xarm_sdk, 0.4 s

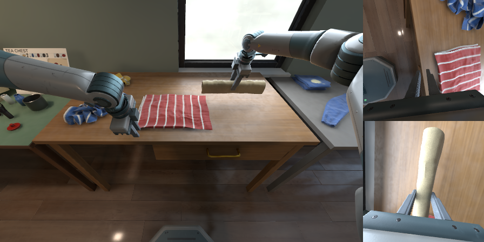R 843 -296 916, 31 0 -95, -95 0 -31, 47. L 508 191 889, 28 0 -96, 96 0 28, 20. Base. Head 0 45. Camera 138 0 1329, 70 0 -71, 0 -100 0
right.set_servo_cartesian([843.0, -295.9, 916.4, -161.8, -0.2, -90.1])
right.set_gripper_position(314)
left.set_servo_cartesian([508.4, 190.6, 889.2, 163.6, -0.1, 89.8])
left.set_gripper_position(130)
base.move(0.0, 0.0, 0.0)
head.move(0.1, 45.1)

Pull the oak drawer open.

right.set_servo_cartesian([842.7, -296.0, 917.8, -161.7, -0.2, -90.1])
right.set_gripper_position(248)
left.set_servo_cartesian([508.1, 190.5, 889.5, 163.6, -0.1, 89.8])
base.move(-7.7, -4.9, 0.1)
head.move(0.1, 44.9)
